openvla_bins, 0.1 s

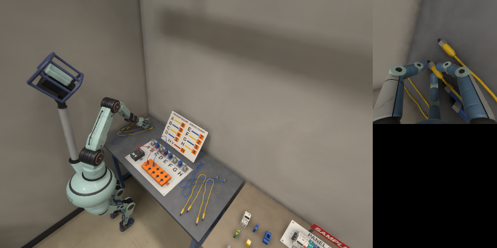R -405 10 1778, 50 30 82, -61 79 9, 19, tips 0 -25 146, 12 4 146, -14 6 147. Base. Camera 1191, 7 -77 -64

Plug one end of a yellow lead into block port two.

129 118 120 129 128 133 6 128 128 128 128 128 128 128 128 128 128 128 128
